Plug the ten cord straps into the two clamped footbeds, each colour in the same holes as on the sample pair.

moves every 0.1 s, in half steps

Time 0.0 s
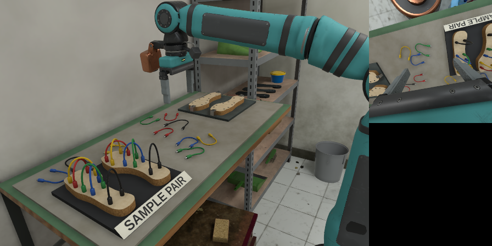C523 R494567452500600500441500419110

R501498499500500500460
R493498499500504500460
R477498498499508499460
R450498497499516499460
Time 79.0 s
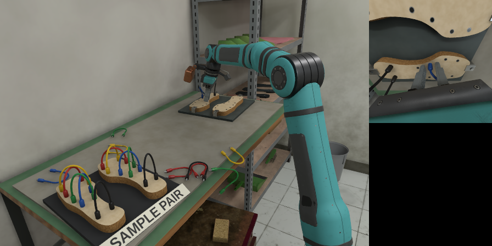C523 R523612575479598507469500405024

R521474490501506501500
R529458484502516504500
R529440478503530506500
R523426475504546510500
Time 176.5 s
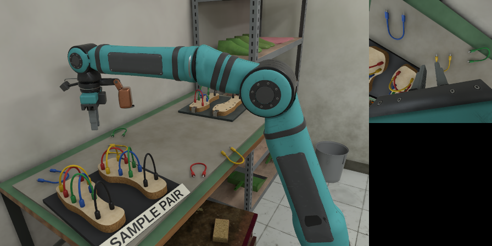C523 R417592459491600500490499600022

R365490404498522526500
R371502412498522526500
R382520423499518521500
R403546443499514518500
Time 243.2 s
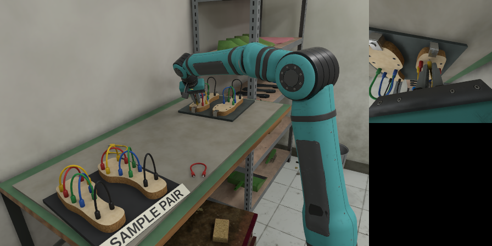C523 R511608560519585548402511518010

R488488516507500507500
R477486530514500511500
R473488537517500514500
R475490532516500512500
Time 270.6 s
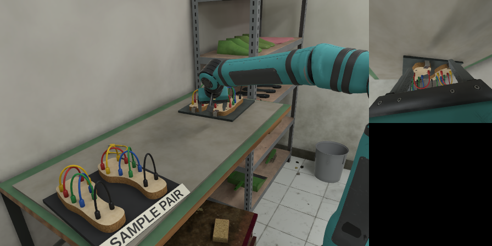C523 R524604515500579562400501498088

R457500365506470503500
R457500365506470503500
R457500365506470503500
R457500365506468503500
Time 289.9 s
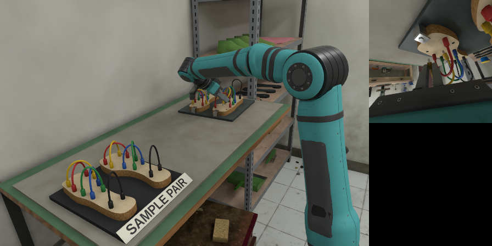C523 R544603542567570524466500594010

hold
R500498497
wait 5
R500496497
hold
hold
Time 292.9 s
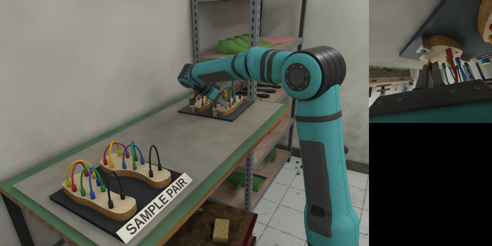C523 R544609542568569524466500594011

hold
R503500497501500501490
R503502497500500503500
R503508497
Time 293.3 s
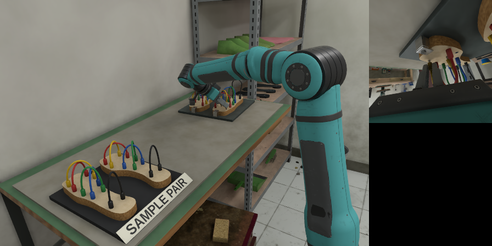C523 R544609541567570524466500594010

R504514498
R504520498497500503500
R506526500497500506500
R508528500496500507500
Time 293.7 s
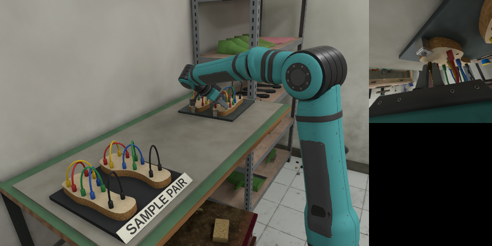C523 R544611542567570524466499594010

R508524500
hold
hold
R504510498497500500500
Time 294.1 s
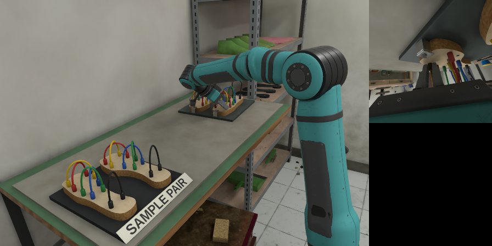C523 R544611542566571525466499594010

R501502499500500497500
R501500499
hold
R503500497
hold
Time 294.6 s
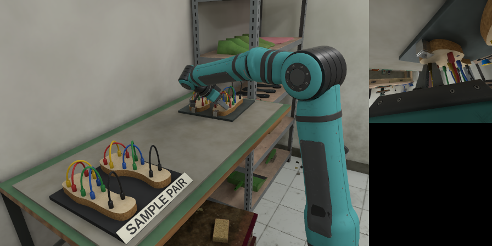C523 R544611542567570524466500594010

hold
R500496497
R500494497
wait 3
R500494497501500499512
hold
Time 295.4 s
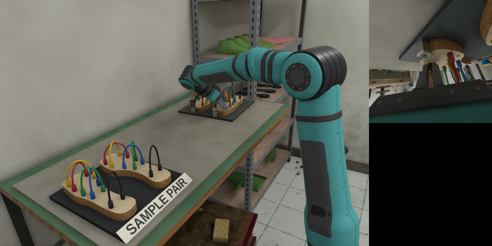C523 R544611542567570524466500594011

hold
R500496497500500500500
R497494497
R491488495500498500500
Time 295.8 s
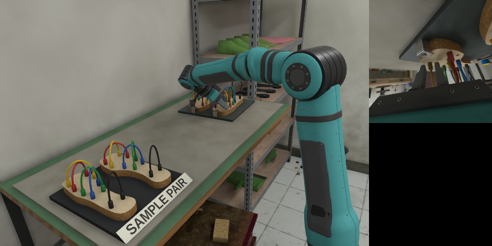C523 R544611541567570524466500594022

R484478490500490503500
R477466489500480503500
R476456488499462504500
R476452491497444506500
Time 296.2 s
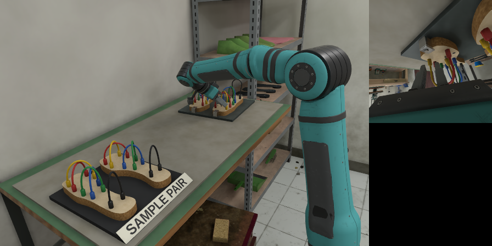C523 R540606540563571531456500590022

R480448492495428509500
R483448492493418510500
R481448491493412510500
R483450489493410510500
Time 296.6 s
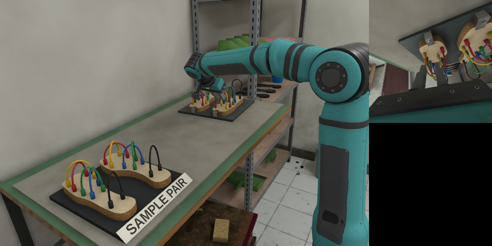C523 R537598539540576552421500561022

R481452491492410509500
R484458493492410506500
R486466500490412504500
R490476507490414504500
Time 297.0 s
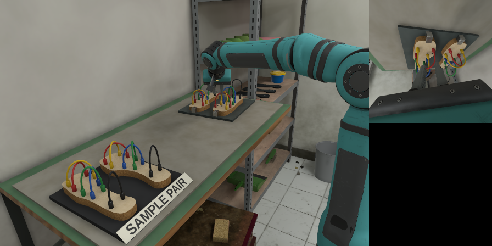C523 R534591538506580560401499511022

R495484514490416504500
R499490518490418502500
R503492520492418500500
R503494523490416499500
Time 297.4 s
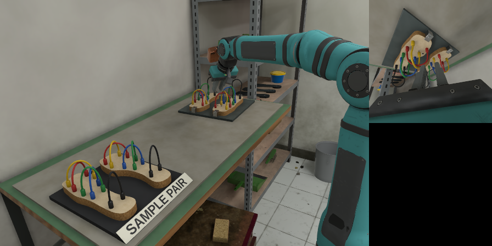C523 R533589542477584550407497462022

R506494522489412497500
R506496522490410496500
R509494520491410495500
R510494518493410493500
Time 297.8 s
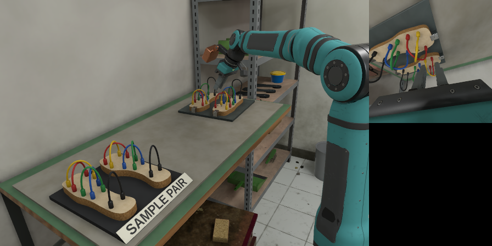C523 R534588546458587527440496420022

R513494518493410490500
R515496519493410490500
R516496521494410489500
R517496519495412487500
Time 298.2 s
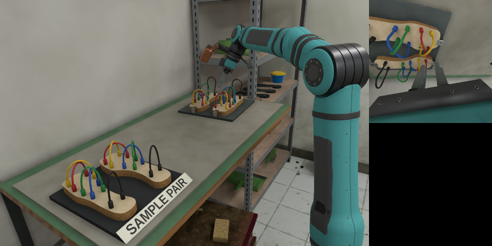C523 R536587550456590500489495401022

R517496519498412487500
R519496521498412487500
R522496524500410489500
R520496525501410487500
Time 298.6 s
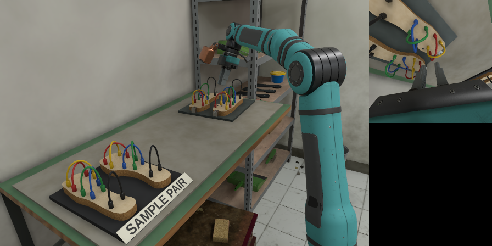C523 R539587554468592480541494409022

R520500522504412487500
R515512517505420489500
R509530508504430490500
R497556494504444493500
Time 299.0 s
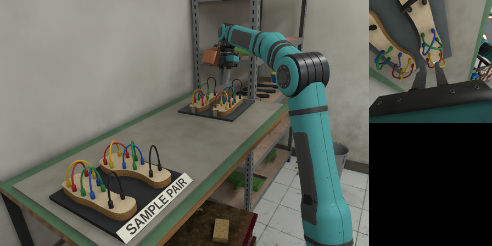C523 R542589558486595471580493440022

R488578480503458494500
R484584471503474497500
R485578469501484499500
R489558473
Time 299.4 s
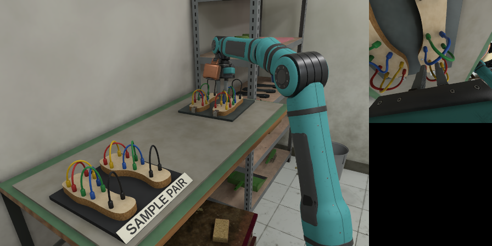C523 R540604554494595471590492457022

R492540479
R497522486
hold
hold
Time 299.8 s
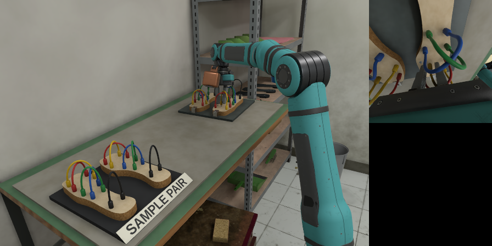C523 R539609552495595470590492458022

R500498497
hold
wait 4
R501498499500500500478
hold
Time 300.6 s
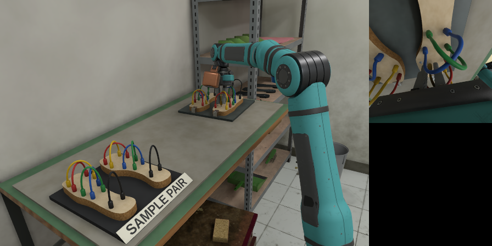C523 R539610552495595470590492458011

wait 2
R500496497
R497494500503500500500
R493490504507500501500
R485486510513500504500
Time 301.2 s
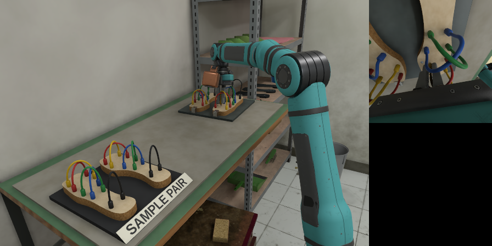C523 R538609552495596472590493458010

R479486516519500507500
R481488515516500507500
R487492510511500505500
hold
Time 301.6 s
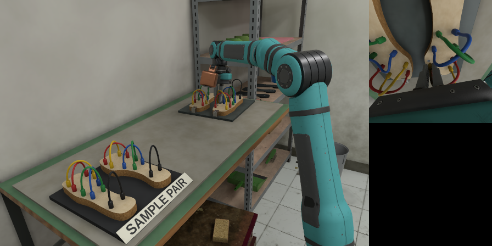C523 R535608555491598481591500458010

hold
hold
R500496497
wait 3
R499502499
R497506497
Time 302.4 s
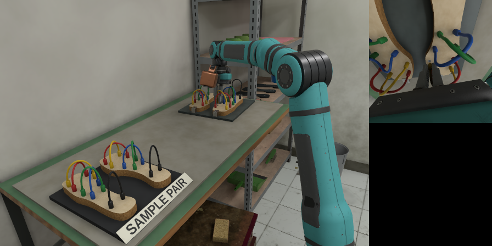C523 R535608555491598481591500458010

R497510497
R500512497
R500516497
R500522497
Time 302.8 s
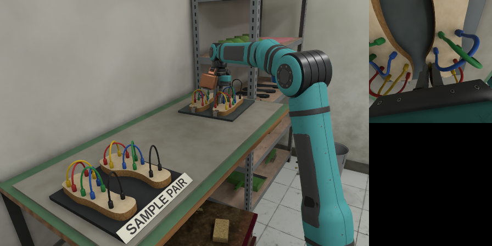C523 R535610555491598481591500458010

R498528496501500499500
R497534494
R498532493
R497530494
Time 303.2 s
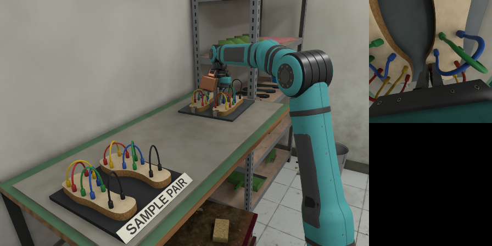C523 R535612555491598483591500458010

hold
R498526496
R498512496
R500502497
R500500497
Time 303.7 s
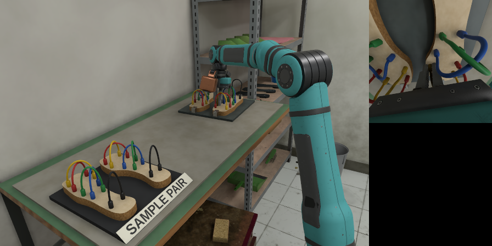C523 R535613555492598482591500458010

hold
hold
R500496497
R500494497
R500494497500500500500
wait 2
R500494497500500500510
hold
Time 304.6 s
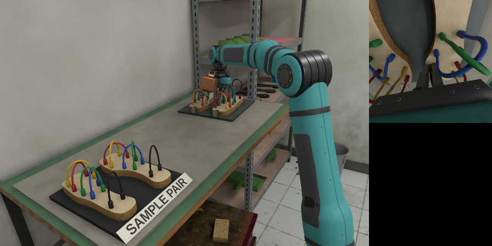C523 R535613555492598482591500458011

hold
hold
R501494499
R503486500
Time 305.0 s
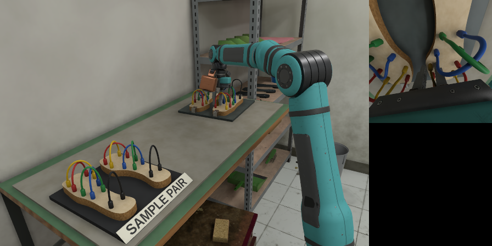C523 R535612556492598482591500458020

R504474504
R506460508
R506444511
R509432511
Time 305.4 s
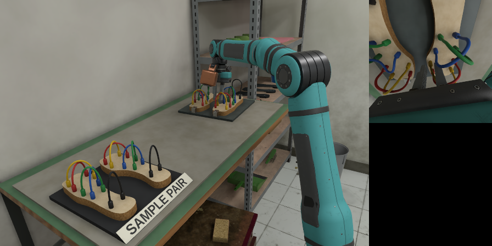C523 R536605557492598482591500458020

R507420513
R507412513
R506408511
R506408508
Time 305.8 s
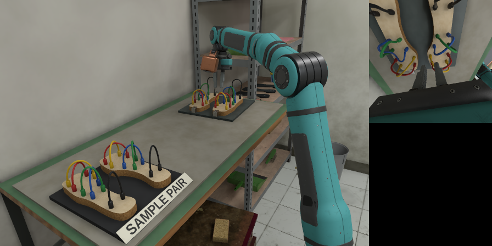C523 R537590560492598482591500458020

R506416503
R503430500
R503448497
R500468497
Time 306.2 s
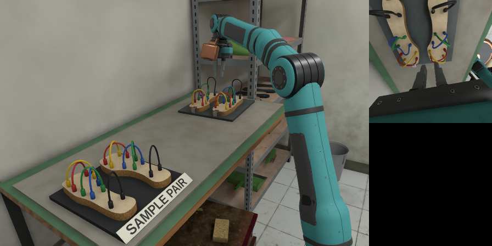C523 R537579560492598482591500458020

hold
hold
hold
hold
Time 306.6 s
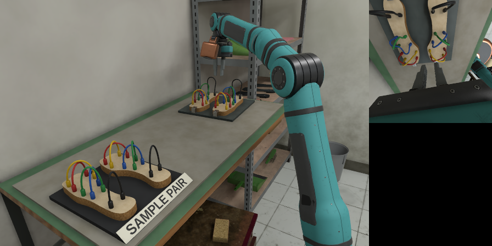C523 R537578560492598482591500458020

hold
hold
hold
hold
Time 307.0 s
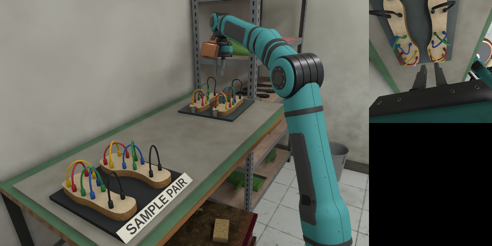C523 R537578560492598482591500458020

done
